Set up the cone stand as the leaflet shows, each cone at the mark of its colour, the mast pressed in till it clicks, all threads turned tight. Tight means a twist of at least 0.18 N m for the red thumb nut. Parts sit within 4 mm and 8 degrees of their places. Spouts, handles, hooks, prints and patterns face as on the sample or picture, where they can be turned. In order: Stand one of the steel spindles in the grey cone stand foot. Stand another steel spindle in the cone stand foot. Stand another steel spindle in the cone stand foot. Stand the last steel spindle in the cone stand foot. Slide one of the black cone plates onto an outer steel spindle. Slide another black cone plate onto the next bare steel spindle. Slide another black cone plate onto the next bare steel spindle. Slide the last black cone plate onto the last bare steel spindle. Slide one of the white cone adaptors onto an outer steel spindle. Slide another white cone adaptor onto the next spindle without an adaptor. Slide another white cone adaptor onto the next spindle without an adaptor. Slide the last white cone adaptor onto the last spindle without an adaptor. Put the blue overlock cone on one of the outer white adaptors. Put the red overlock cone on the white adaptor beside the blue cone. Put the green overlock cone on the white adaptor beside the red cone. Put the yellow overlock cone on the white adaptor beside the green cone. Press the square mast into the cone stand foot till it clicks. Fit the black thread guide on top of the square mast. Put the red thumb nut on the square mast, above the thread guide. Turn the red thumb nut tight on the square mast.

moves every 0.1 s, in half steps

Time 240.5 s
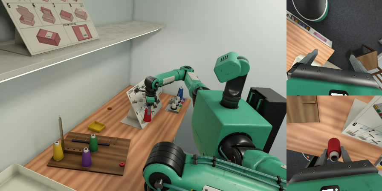C526 R525673553500600500493500600042e591622614 L518626324500600500507500400110e607578300

R558484602e640466495
R558484600501500502500e633474483
R560484601e630476473
R560486601e614478467
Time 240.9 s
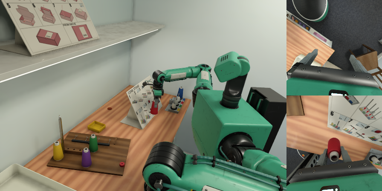C526 R537670574499600500493500600042e620615611 L518626324500600500507500400110e607578300

R559484597502500499500e602480465
R560484601e593488462
R560484601
R560484601
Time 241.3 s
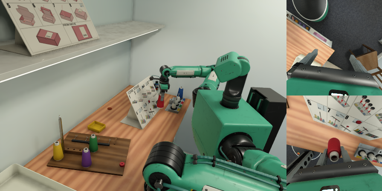C526 R548668593499600500493500600042e641612603 L518626324500600500507500400110e607578300

R559484599e557492466
R559484599e548498470
R560484601e541500473
R559484599e534502478
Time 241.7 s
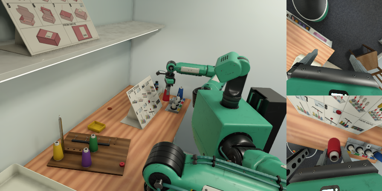C526 R562664616499600500493500600042e652611596 L518626324500600500507500400110e607578300

R559484599e524502484
R559486599e518496486
R559486599e510498492
R559484599e505500496
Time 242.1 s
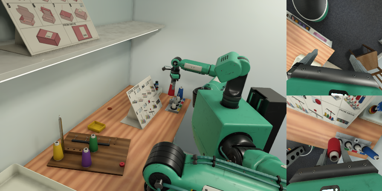C526 R574662637499600500493500600042e656611593 L518626324500600500507500400110e607578300

R559484599e500500500
R559488599e493500505
R558490600e487500510
R555496599e480502515
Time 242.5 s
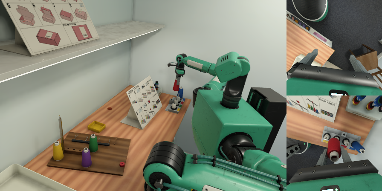C526 R587660658498600500493500600042e655611594 L518626324500600500507500400110e607578300

R555504594e475504519
R548514582e473504519
R541522570e476510516
R529540551e480516515
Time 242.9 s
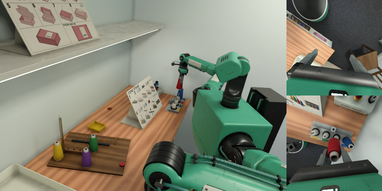C526 R597664675498600500493500600042e650613597 L518626324500600500507500400110e607578300

R519552536e487522510
R508548519
R502534506
R501518497
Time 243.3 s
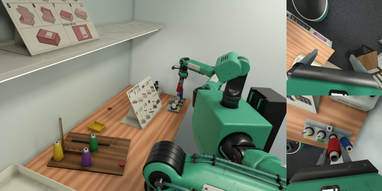C526 R598673679498600500493500600042e648616599 L518626324500600500507500400110e607578300

hold
R501498497
hold
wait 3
R498496496
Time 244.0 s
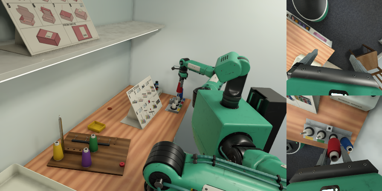C526 R598674678498600500493500600042e648617599 L518626324500600500507500400110e607578300

hold
hold
hold
R502500495
R501502491
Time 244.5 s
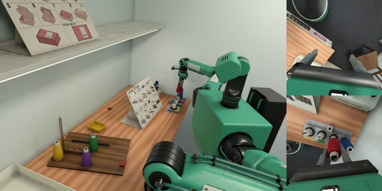C526 R598674678498600500493500600042e648617599 L518626324500600500507500400110e607578300

R501506493
R500508496
R501512497
R502516499
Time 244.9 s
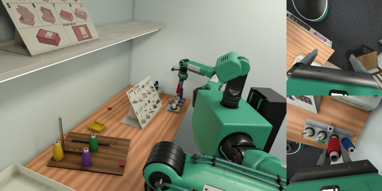C526 R598676677499600500493500600042e649617599 L518626324500600500507500400110e607578300

R502528499
R502542499e499522503
R502550499
R503554501
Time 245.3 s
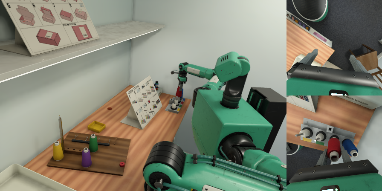C526 R598684677498600500493500600042e649621599 L518626324500600500507500400110e607578300

R502548499
R502540499
R502526499
R502516499
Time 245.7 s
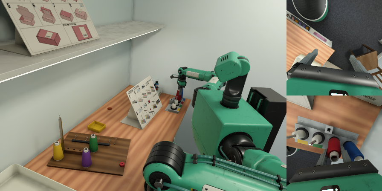C526 R598693677499600500493500600042e648623599 L518626324500600500507500400110e607578300

hold
hold
hold
R501498497500500500512
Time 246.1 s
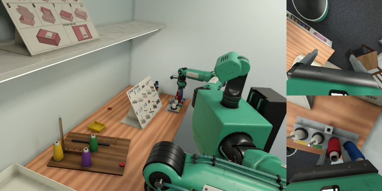C526 R598695677499600500493500600042e648624600 L518626324500600500507500400110e607578300

hold
hold
hold
R502490499
R502474499e504498498
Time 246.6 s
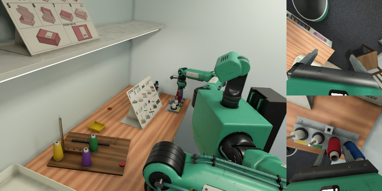C526 R598694677499600500493500600054e648623599 L518626324500600500507500400110e607578300

R502448499e505488496
R500422500e506474493
R494402491e505466496
R485394480e508464493
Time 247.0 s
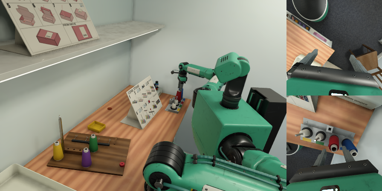C526 R598682677498600500493500600054e649619599 L518626324500600500507500400110e607578300

R471400464
R454418445
R439436430500500500500
R433454419e508486493
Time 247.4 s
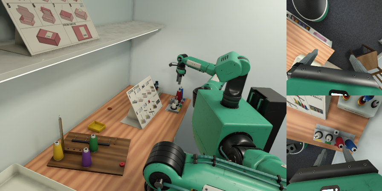C526 R588662666499600501493499600054e651612597 L518626324500600500507500400110e607578300

R429472416e503494497
R426482413e496494502
R425490412e491496506
R425496412e485502510
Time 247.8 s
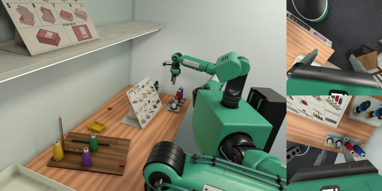C526 R575657651499600501493499600054e650610597 L518626324500600500507500400110e607578300

R425498412
R426500413
R426500413
R426500413e460502523
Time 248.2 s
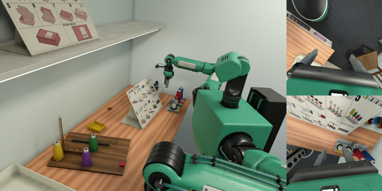C526 R557657630499600501493499600054e645609600 L518626324500600500507500400110e607578300

R426498413498500501503e450506527
R426498413e447510528
R426498413
R426500413
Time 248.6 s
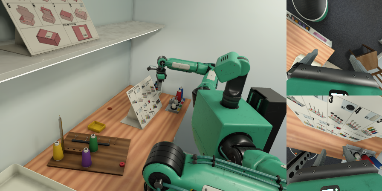C526 R541657612499600501493499600057e634611606 L517626324500600500507500400110e607578300

R425500412
R426498413
R428498413
R428498413
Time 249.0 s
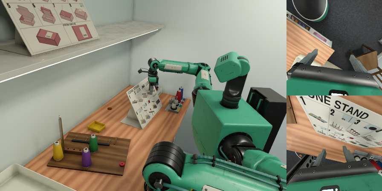C526 R525657594500600501493499600057e615613612 L517626324500600500507500400110e607578300

R426498413
R426498413
R426500413
R426498413
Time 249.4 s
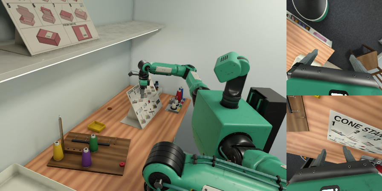C526 R509657575500600501493499600057e591620614 L517626324500600500507500400110e607578300

R427498415
R426498413e377532479
R428498413
R428498413
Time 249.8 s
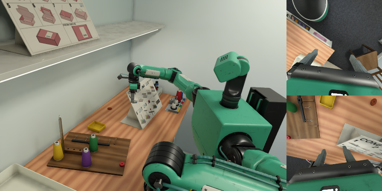C526 R493657557500600501493499600057e565627609 L517626324500600500507500400110e607578300

R428500413498500501503
R427500415
R426498413e396504441
R427498415e404486438
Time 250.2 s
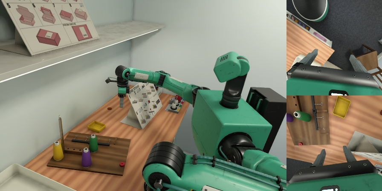C526 R476657539500600500493500600060e542631598 L517626324500600500507500400110e607578300

R429500415e412476436
R429504415e417470434 Le494500502
R427508415e421478428
R428514417e426490424
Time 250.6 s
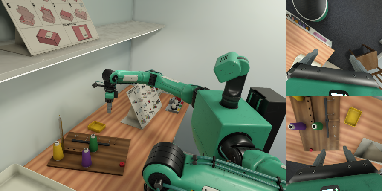C526 R461658520500600500493500600060e525626584 L517626324500600500507500400110e607578300

R432526422e435504425
R440534432500500500500
R451542444
R462552455
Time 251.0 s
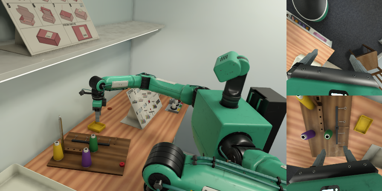C526 R447665505501600501493499600060e512627569 L517626324500600500507500400110e607578300

R472560468
R481568480
R488564487
R496550495
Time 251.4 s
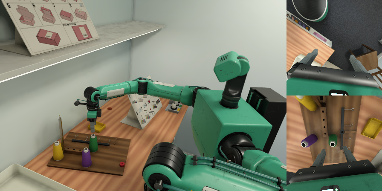C526 R442678500501600501493499600060e509633563 L517626324500600500507500400110e608578300

R502530499
R503512503
hold
hold
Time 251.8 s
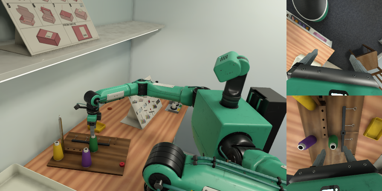C526 R442682499500600501493499600060e510635563 L517626324500600500507500400110e608578300

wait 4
R503500503
R504500505
hold
hold
hold
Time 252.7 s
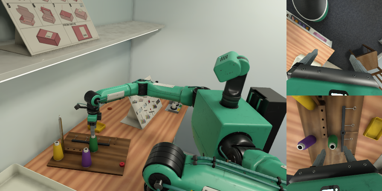C526 R443683500500600501493499600060e510635564 L517626324500600500507500400110e608578300

R501510497
R500522494498500501500
R500538494
R499550498
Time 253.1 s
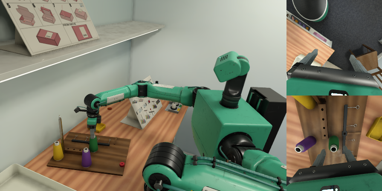C526 R442687499500600500493500600060e510637563 L517626324500600500507500400110e608578300

R502554499
R503550501
R503536501
R503524501
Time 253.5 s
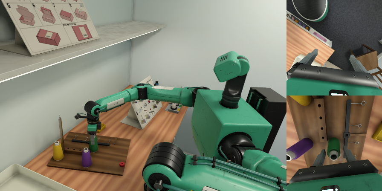C526 R442698499500600500493500600060e510642563 L517626324500600500507500400110e608578300

R501510502
hold
hold
R503498501500500500495
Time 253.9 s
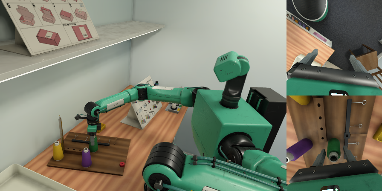C526 R442699499500600500493500600060e510642563 L517626324500600500507500400110e608578300

hold
R503498501500500500495
hold
R501498502500500500495
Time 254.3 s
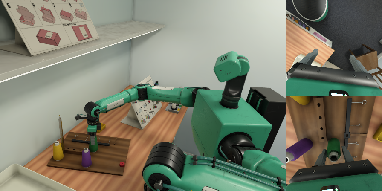C526 R442699499500600500493500600046e510642562 L517626324500600500507500400110e608578300

hold
R501498502500500500495
R503498501
R503498501500500500495
hold
R501498502498500501495
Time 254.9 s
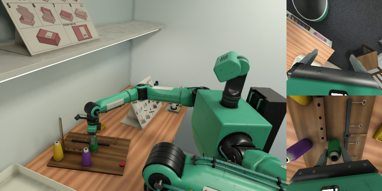C526 R442699499501600500493500600043e510642562 L517626324500600500507500400110e608578300

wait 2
R503498501
hold
R503496501
R503482501
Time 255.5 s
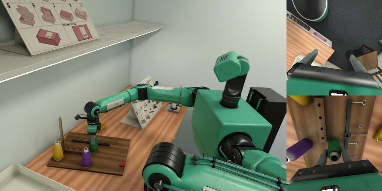C526 R442699499500600500493500600043e510642563 L517626324500600500507500400110e608578300

R506464504
R522442517
R541428533
R564432552
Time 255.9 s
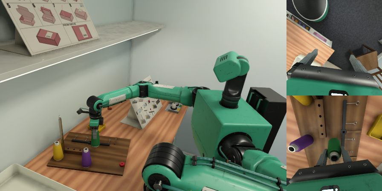C526 R446689502500600500493500600043e513638568 L517626324500600500507500400110e608578300

R579446563
R589462570
R591470571
R592476573
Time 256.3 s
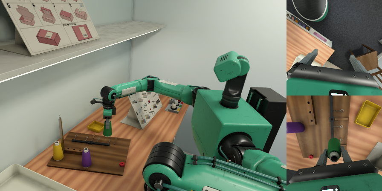C526 R464680515499600499493501600043e526634585 L518626324500600500507500400110e608578300

R592480573
R594484572
R594484572
R594484572
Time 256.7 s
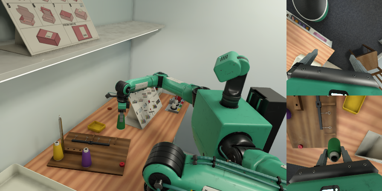C526 R483676530499600499493500600043e545632600 L517626324500600500507500400110e607578300

R594486572502500499500
R594486572
R596486573
R595484574
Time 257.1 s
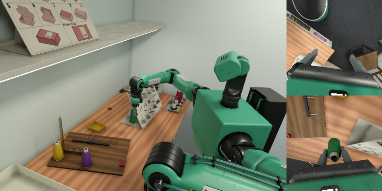C526 R502673545499600500493500600043e568627610 L517626324500600500507500400110e607578300

R594484572
R592484573e634470517
R591484571e637476507
R590484574e640476495
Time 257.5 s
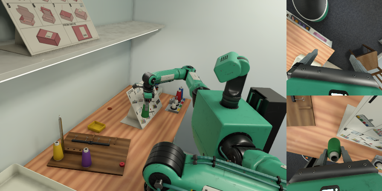C526 R522670561499600500493500600043e598620614 L517626324500600500507500400110e607578300

R588484574e636480484
R587486577e634482474
R584484580
R581484584
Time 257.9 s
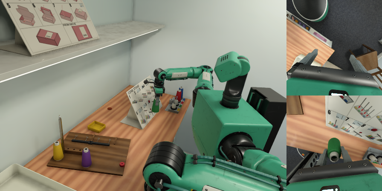C526 R540668577499600500493500600043e627616609 L518626324500600500507500400110e607578300

R579484584
R578484585e599496451
R573484589e583502454
R570484593e571502456
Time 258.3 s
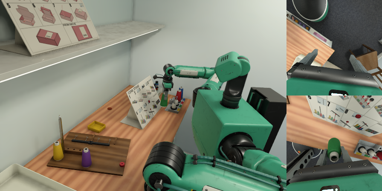C526 R556664595499600499493501600043e649615598 L518626324500600500507500400110e607578300

R569484595502500499500e555498460
R565484597e545498467
R562484600e533498474
R556486600e523498482
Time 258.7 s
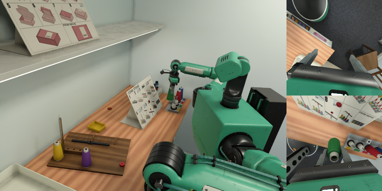C526 R569661615499600499493501600043e659615591 L518626324500600500507500400110e607578300

R553486604e511500491
R551486605e500502500
R549490605e495500504
R549498605e489496509
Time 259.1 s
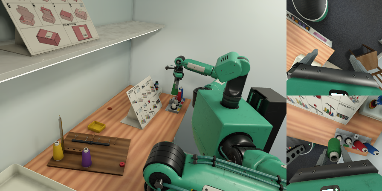C526 R579659634499600499493501600043e660615590 L518626324500600500507500400110e607578300

R546504602e486502512
R540514589
R532526573
R523542551
